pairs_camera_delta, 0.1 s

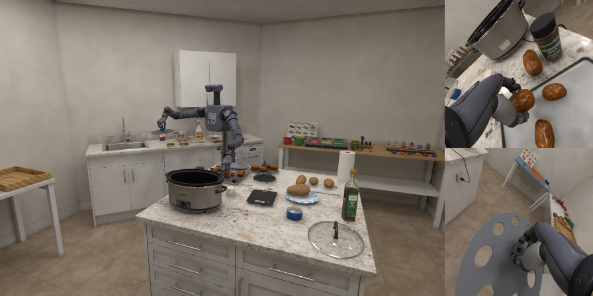R -605 -183 2643, 0 97 23, -47 20 -86, 8, tips 14 30 124, 15 62 126, 7 45 63, -10 43 56, -22 42 51. L 18 193 2023, 0 98 22, 37 -20 91, 43, tips 15 -17 124, 24 -74 125, 6 -75 125, -10 -42 57, -21 -41 51. Base. Camera 715, 0 -97 -22

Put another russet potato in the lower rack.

R: position x=+0 y=-1 z=+0 grip=-8 thumb thumb_x=+4 thumb_y=+31 thumb_z=-13 index index_x=+7 index_y=-32 index_z=-16 middle middle_x=+0 middle_y=+0 middle_z=+0 ring ring_x=+0 ring_y=+0 ring_z=+0 little little_x=+0 little_y=+0 little_z=+0 | L: position x=+1 y=-3 z=+0 rotation rx=+0.1 ry=+0.0 rz=-0.2 grip=-15 thumb thumb_x=+1 thumb_y=-18 thumb_z=-3 index index_x=-1 index_y=+9 index_z=-2 middle middle_x=+0 middle_y=+9 middle_z=-3 ring ring_x=+0 ring_y=-2 ring_z=-1 little little_x=+0 little_y=+0 little_z=+0 | base forward=+0 left=+0 turn_left=+0.0
